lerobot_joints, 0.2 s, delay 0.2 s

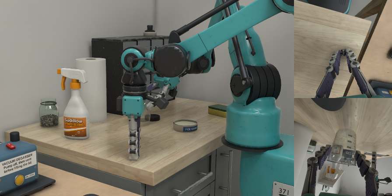R joints 125 31 149 54 106 -102, -25 -606 82, 80 -22 -57, 26 97 0, 71. L joints -69 47 121 0 89 5, 260 -426 19, 0 -1 -100, 90 44 0, 16. Torso joints 166. Camera 1080 199 377, -80 -57 -20, -58 81 0
{"right_j1.pos": 125.0, "right_j2.pos": 30.5, "right_j3.pos": 148.6, "right_j4.pos": 54.0, "right_j5.pos": 106.0, "right_j6.pos": -101.8, "right_grip.pos": 61, "left_j1.pos": -69.1, "left_j2.pos": 47.3, "left_j3.pos": 120.5, "left_j4.pos": 0.0, "left_j5.pos": 89.4, "left_j6.pos": 4.9, "left_grip.pos": 14, "t1.pos": 166.1}

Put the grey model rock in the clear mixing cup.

{"right_j1.pos": 111.0, "right_j2.pos": 17.2, "right_j3.pos": 139.6, "right_j4.pos": 48.1, "right_j5.pos": 101.3, "right_j6.pos": -109.4, "right_grip.pos": 57, "left_j1.pos": -69.1, "left_j2.pos": 46.5, "left_j3.pos": 119.5, "left_j4.pos": 0.1, "left_j5.pos": 89.4, "left_j6.pos": 5.0, "left_grip.pos": 10, "t1.pos": 166.1}
